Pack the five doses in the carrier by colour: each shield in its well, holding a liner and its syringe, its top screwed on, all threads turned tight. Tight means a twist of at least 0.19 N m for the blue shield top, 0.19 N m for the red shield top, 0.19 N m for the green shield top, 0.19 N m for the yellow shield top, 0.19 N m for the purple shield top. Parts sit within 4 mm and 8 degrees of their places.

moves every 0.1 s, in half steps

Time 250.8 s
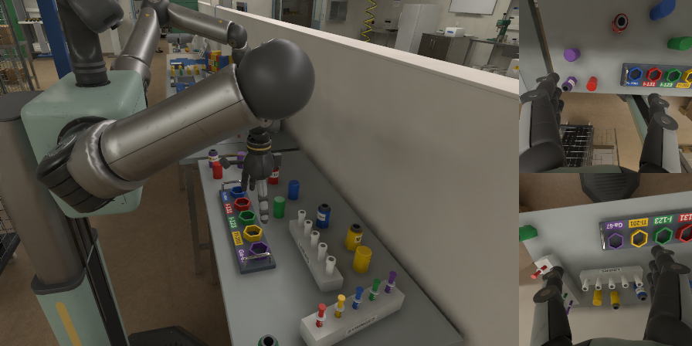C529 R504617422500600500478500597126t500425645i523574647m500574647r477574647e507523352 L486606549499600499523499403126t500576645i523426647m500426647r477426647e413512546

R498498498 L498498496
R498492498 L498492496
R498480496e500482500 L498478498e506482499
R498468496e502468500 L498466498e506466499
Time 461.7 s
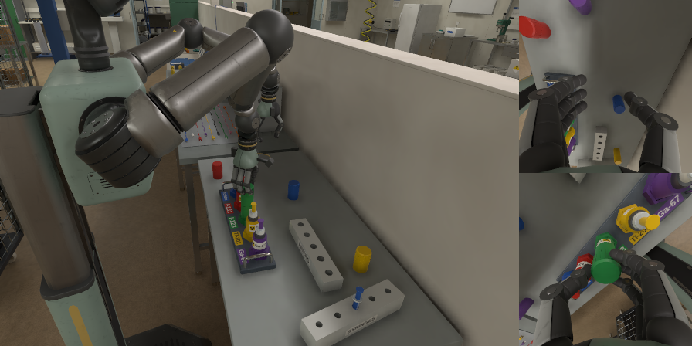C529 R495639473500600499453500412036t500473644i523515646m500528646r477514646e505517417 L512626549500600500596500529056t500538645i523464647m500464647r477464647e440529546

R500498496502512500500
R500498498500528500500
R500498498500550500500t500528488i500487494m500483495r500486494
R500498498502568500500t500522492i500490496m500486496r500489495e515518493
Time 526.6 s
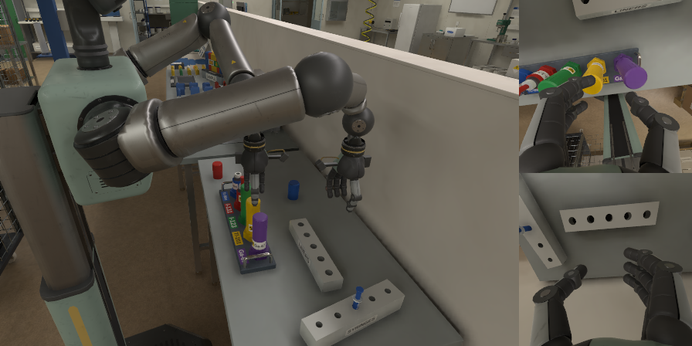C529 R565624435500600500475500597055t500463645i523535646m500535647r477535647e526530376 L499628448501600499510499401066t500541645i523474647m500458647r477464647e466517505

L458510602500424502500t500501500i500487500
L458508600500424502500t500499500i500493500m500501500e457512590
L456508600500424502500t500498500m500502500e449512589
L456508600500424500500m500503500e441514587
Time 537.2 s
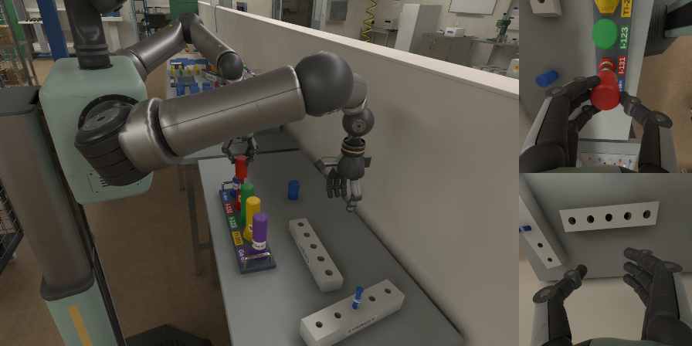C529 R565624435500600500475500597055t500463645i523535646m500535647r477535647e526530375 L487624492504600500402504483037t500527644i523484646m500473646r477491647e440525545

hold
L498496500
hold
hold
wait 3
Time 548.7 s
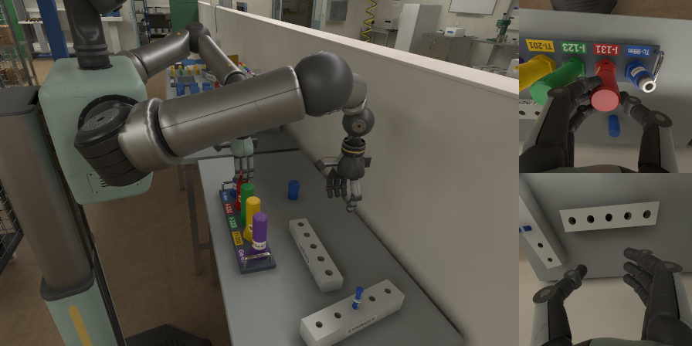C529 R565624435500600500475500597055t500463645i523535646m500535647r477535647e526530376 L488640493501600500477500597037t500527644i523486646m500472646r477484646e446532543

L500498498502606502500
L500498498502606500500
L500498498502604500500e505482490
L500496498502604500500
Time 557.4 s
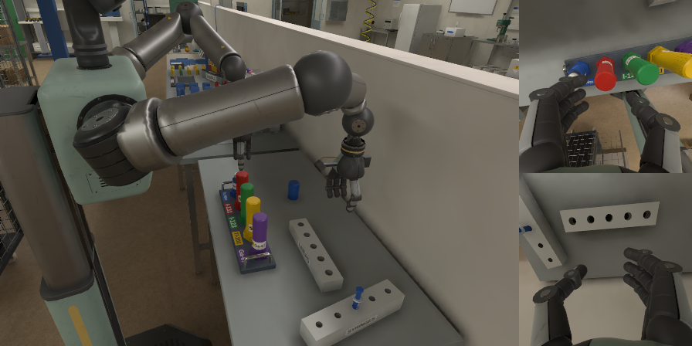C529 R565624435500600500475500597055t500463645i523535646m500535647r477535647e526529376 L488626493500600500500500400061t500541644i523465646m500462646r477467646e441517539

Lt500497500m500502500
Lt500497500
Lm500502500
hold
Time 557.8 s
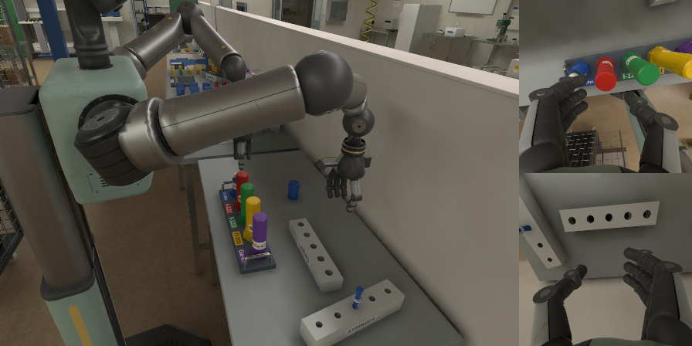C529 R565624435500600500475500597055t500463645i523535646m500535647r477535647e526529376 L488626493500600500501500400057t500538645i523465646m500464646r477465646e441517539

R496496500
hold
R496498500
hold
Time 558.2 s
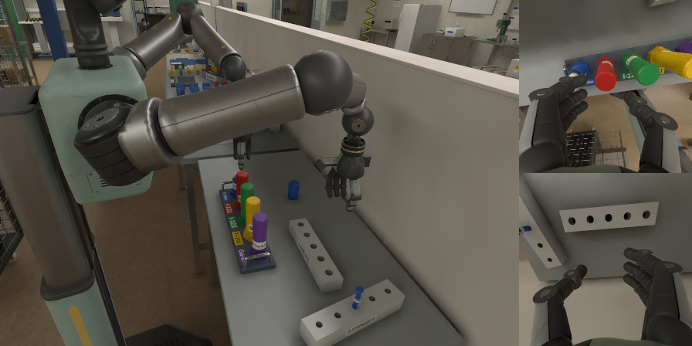C529 R565624436500600500475500597055t500463645i523535646m500535647r477535647e526529376 L488626493500600500501500400055t500537645i523465646m500465647r477465646e441517539

hold
B500501500
B502509496
B504524491
B507539485
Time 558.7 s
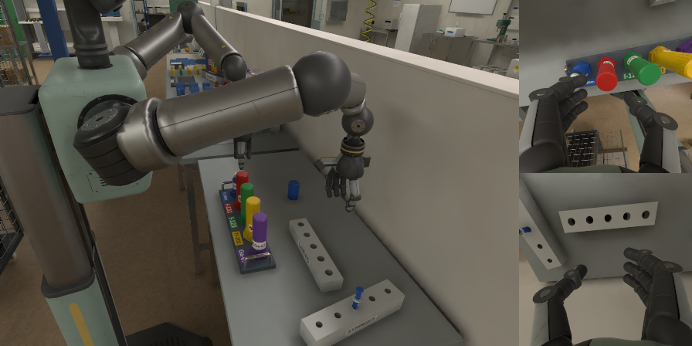C529 R564624436500600501476499597055t500463645i523535646m500535647r477535647e524529378 L488625494499600501499501400055t500537645i523465646m500465647r477465646e442517543

B509549481
L493500515498500498500 B510551480
B509547482
L499498492 B507534487
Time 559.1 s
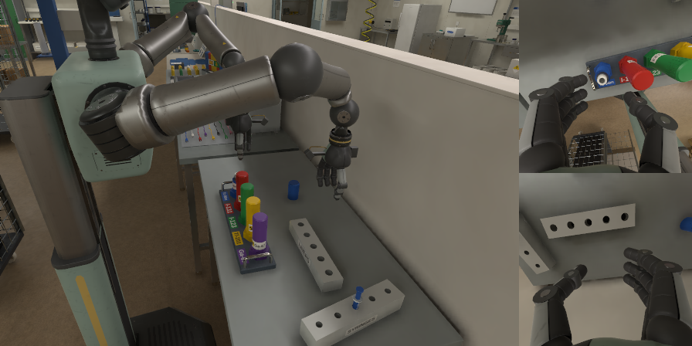C529 R559624451500600500481501598055t500463645i523535646m500535647r477535647e517529393 L487626514500600500494500400055t500537645i523465646m500465647r477465646e443517562

B503518493
hold
hold
hold
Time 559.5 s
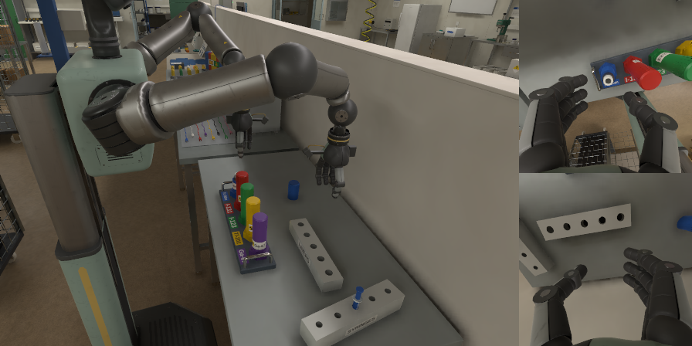C529 R559624451500600500483500599055t500463645i523535646m500535647r477535647e515529395 L487625514500600500492500400055t500537645i523465646m500465647r477465646e445517565

hold
hold
hold
hold
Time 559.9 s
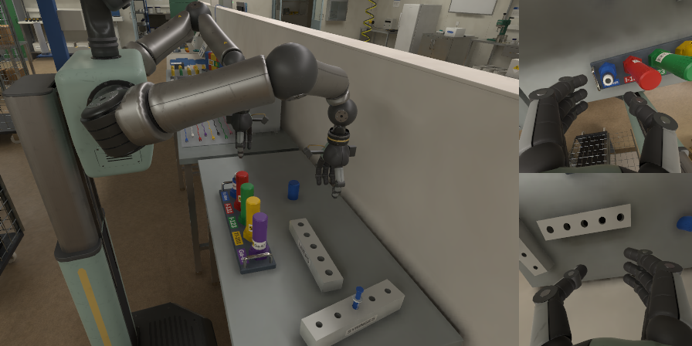C529 R559624452500600500483500598055t500463645i523535646m500535647r477535647e515529396 L487626516500600500493500400055t500537645i523465646m500465647r477465646e444517566

hold
hold
hold
Rt500498501i500505501m500502501r500505501
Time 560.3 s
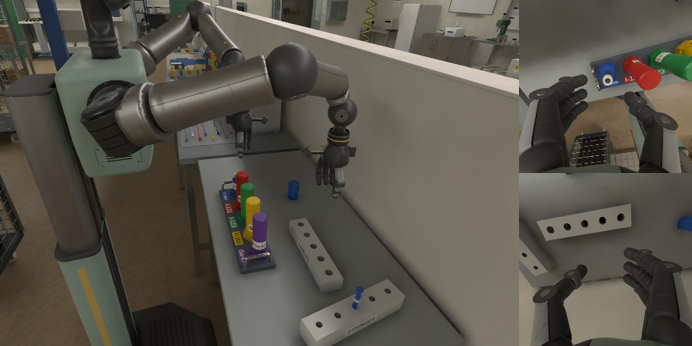C529 R559624452500600500483500598055t500463645i523535646m500535647r477535647e515529395 L487626515500600500492500400055t500537645i523465646m500465647r477465646e444517566

Rt500488504i500522502m500512503r500520502
Rt500476503i500543497m500526502r500540498
Rt500467500i500557484m500533499r500553487
Rt500475498i500538487m500526497r500541485
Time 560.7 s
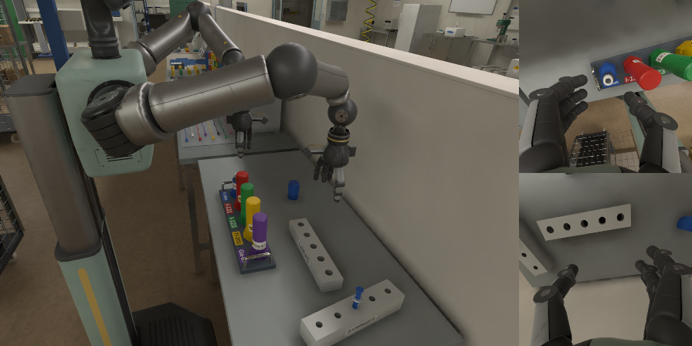C529 R559624452500600500483500598100t500442649i523577644m500560650r477574646e515529395 L487626515500600500492500400055t500537645i523465646m500465647r477465646e444517566

Ri500520489r500524487
Rt500491497i500511492r500514490
Rr500508494
Rt500497499r500505496
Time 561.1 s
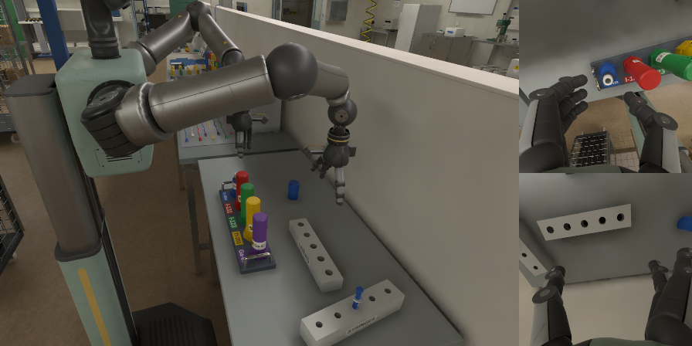C529 R559624452500600500483500598126t500426646i523600631m500573647r477601631e515529395 L487626515500600500492500400055t500537645i523465646m500465647r477465646e444517566

R498490498t500503500m500497500 L498490500
R498478496t500507500m500493500 L496476502
R499468486500498500500t500510500m500491500 L495466516500496500500
R499464468500496500500t500510499m500490499 L493464535500494500500
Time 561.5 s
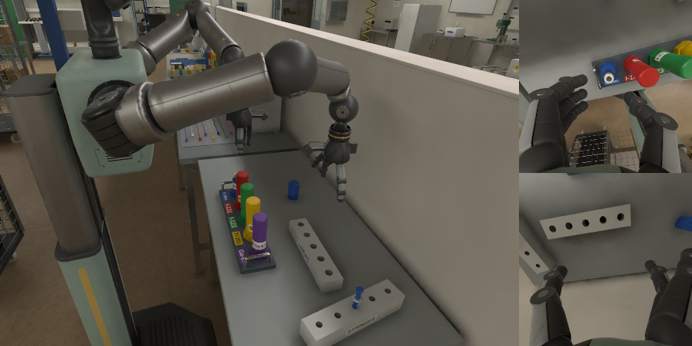C529 R559621451500600500482500598119t500431646i523602629m500568647r477602629e514527394 L487623516500600500493500400055t500537645i523465646m500465647r477465646e441515567

R501476446502494502500t500508499m500490499 L489476559500490500500
R504496425504492502500t500507499m500490499 L487498581500486500500
R507512411504490502500t500506500m500490500 L486512596500482500500
R508518403502488502500t500506500m500489500e488506433 L487518603500482500500
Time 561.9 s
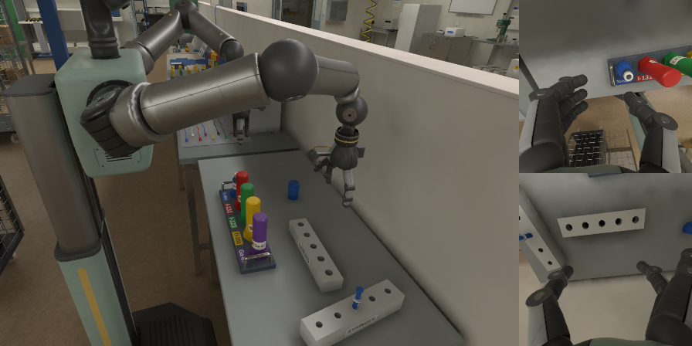C529 R560619436499600503476497597094t500441645i523602629m500554646r477602629e512527381 L485620533500600500504500400055t500537645i523465646m500465647r477465646e430517576

R508518399502488502500t500507500m500489501e486506435 L485518606500482500500e446540547
R508518399504490502500t500508500m500488500e485512437 L483518606500482500500e449542542
R508520399504490502500t500509500m500488500e483514439 L483518604500482500500
R508518401504488500500t500509500m500488500 L486514598502482500500
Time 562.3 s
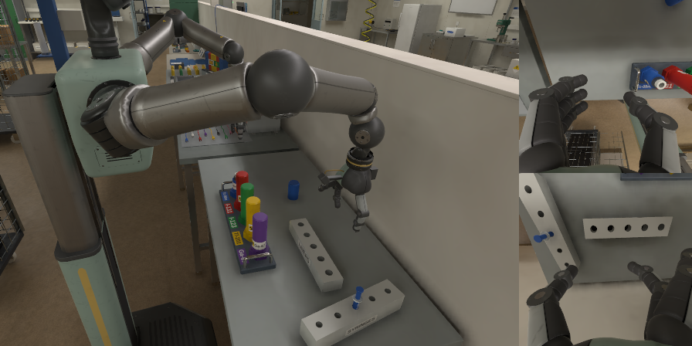C529 R562623414497600505468494595073t500449645i523602629m500540647r477602629e508529366 L482624556500600499517499401055t500537645i523465646m500465647r477465646e418525585

R508520399502488500500t500509500m500489500e483526445 L489512583502484500500
R510520399502490502500t500509500m500489500e484532449 L491506563502490500500
R510520399504490502500t500508500m500495500e484526457 L493500539502494500500
R508522399504490502500t500509500m500495500 L496496518
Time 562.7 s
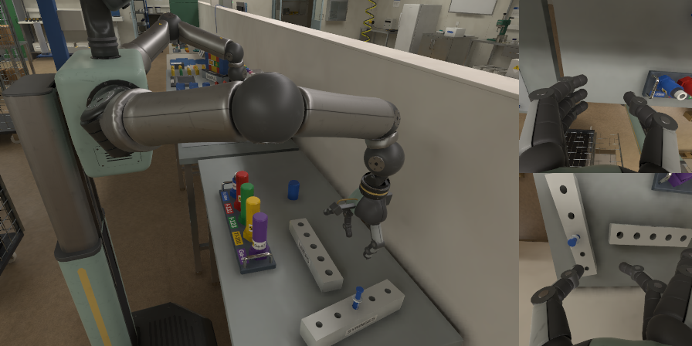C529 R564628393496600508460491591051t500459645i523602629m500528647r477602629e504534353 L480626571500600500525500403055t500537645i523465646m500465647r477465646e412528588

R507528413502490500500t500510500m500496500 L497496506500498500500
R504538433502492500500t500511500m500497500e496534482
R503544460t500502500e503542490
R498546480500498500500t500509498i500498502m500486496r500498502e506540496
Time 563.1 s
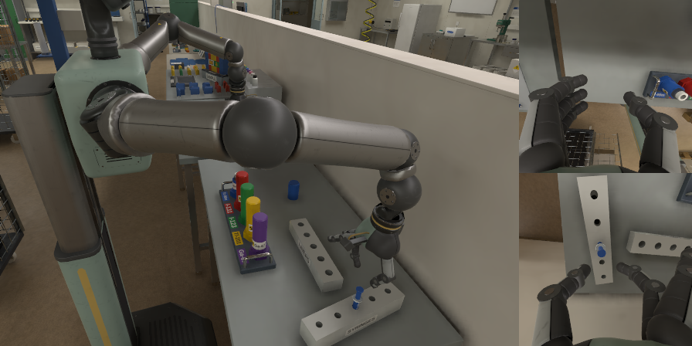C529 R566635378495599510455489589039t500468645i523602629m500524647r477602629e502541348 L480626572500600500526500404055t500537645i523465646m500465647r477465646e412529588

R498534496t500503500i500501500m500499500r500500499
R498518500t500505500m500503501
R498504502t500503500
R496500500r500502498
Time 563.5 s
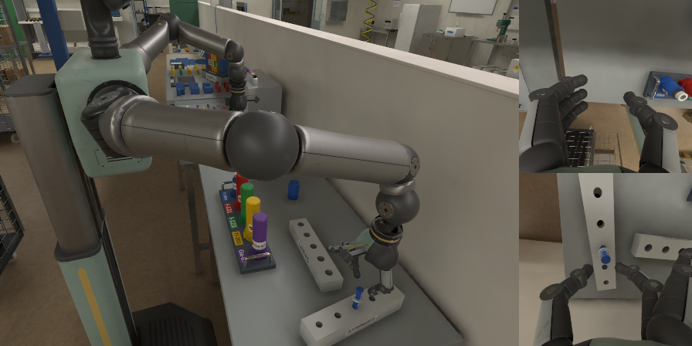C529 R566641377495599510455489589032t500473645i523602630m500523647r477599632e503544348 L480626572500600500526500403055t500537645i523465646m500465647r477465646e412528588

Rr500502498
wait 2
Rr500502498
Rr500505496
R498498504
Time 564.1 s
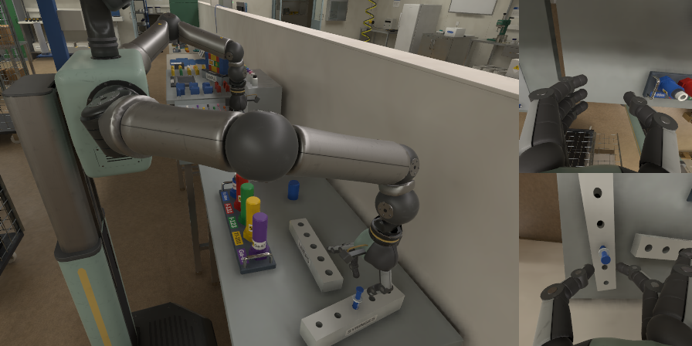C529 R566642377495599510455489589032t500474645i523602630m500524647r477597634e503544348 L480626572500600500526500403055t500537645i523465646m500465647r477465646e412528588

Rr500506494 L496498500
Rr500503497
Rr500503497
hold
R498500500t500502500m500498500r500503497
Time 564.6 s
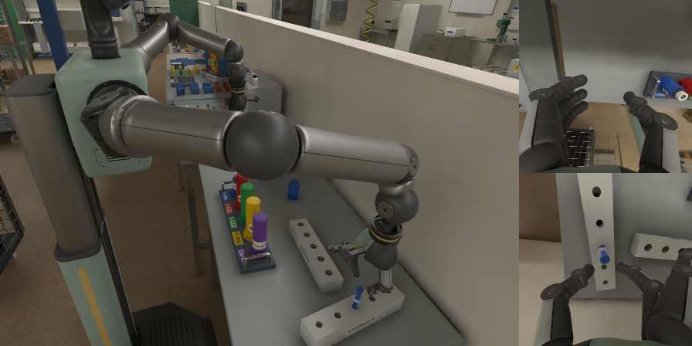C529 R566642377495599510455489589032t500474645i523602630m500524647r477600631e503544348 L480626572500600500526500403055t500537645i523465646m500465647r477465646e411528588

R496512500m500495499r500502498
R494526501t500509497i500498501m500485495r500500499
R494536501t500502500i500501499m500497500r500503497 L498500500
R494540501t500504500m500500501e506530503
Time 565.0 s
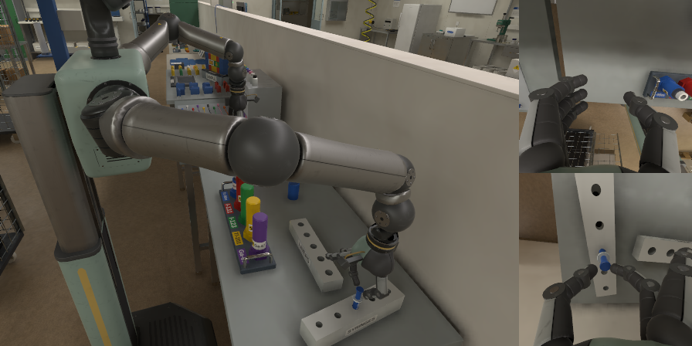C529 R565648378495599509455489589019t500479644i523599632m500516645r477598633e504547348 L480626572500600500526500404055t500537645i523465646m500465647r477465646e411528588

R496528498t500501500m500499500e504528500
R498514498t500512496i500500499m500481492r500502498e504514502
Rt500500501i500502498m500501501r500504496
R496498500t500501500m500500501r500504496
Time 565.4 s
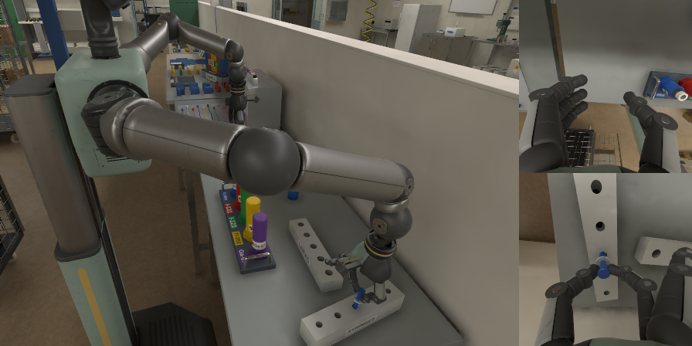C529 R565651377495599510455489589012t500482644i523599633m500512645r477598633e504550348 L480626572500600500526500403055t500537645i523465646m500465647r477465646e412528588

Rt500504499i500501499m500496499r500502499
Rt500499501i500504496m500505501r500505496
R498498500m500507502r500504496
Ri500504496m500508503r500503497
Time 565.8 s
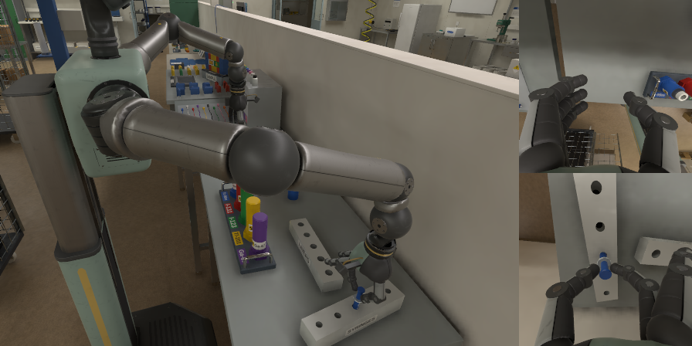C529 R565651377495599509455489589016t500482644i523598633m500516646r477601631e504550348 L480626572500600500526500404055t500537645i523465646m500465647r477465646e412528588

Rm500503501
hold
hold
Ri500505496
